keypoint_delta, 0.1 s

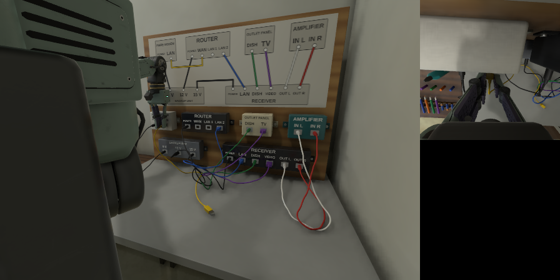R -220 138 836, 1 100 4, 95 0 -31, 14. Base. Camera 1130, 0 25 97, 100 2 0

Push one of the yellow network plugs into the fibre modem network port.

R503501505509500500492500505 B500500500
